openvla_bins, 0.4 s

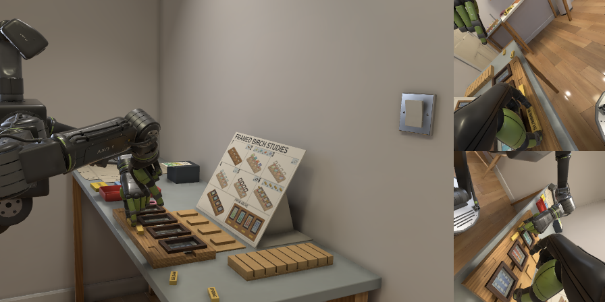R -182 111 1122, 34 87 37, -51 -16 84, 47, tips 15 4 125, 15 90 126, 6 43 74, -10 41 66, -21 39 60. L -280 200 1344, 1 98 18, -44 -16 89, 30, tips 15 -15 124, 15 -76 125, 6 -45 63, -10 -42 56, -22 -42 51. Base. Camera 461, 3 -99 -16

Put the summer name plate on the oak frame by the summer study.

128 128 128 128 128 128 125 128 128 128 128 128 128 128 128 128 128 128 128 128 128 128 128 128 128 128 128 128 85 127 137 129 127 119 129 128 128 128 128 128 128 128 128 128 128 128 128
